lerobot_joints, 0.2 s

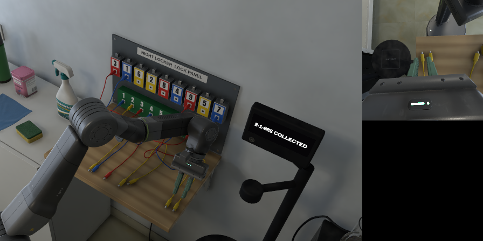R joints 49 47 57 -15 104 151, 310 -470 924, -49 18 -85, 35 94 0, 21. Torso joints 320. Base. Camera -432 -445 1858, 76 1 -65, 12 -99 12
{"j1.pos": 49.0, "j2.pos": 46.5, "j3.pos": 57.3, "j4.pos": -15.2, "j5.pos": 104.1, "j6.pos": 151.3, "grip.pos": 19, "t1.pos": 320.5, "forward.pos": 0.0, "left.pos": 0.0, "turn_left.pos": 0.0}

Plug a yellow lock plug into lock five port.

{"j1.pos": 49.1, "j2.pos": 46.7, "j3.pos": 57.9, "j4.pos": -15.1, "j5.pos": 103.3, "j6.pos": 151.6, "grip.pos": 19, "t1.pos": 320.3, "forward.pos": 0.1, "left.pos": 0.0, "turn_left.pos": 0.0}
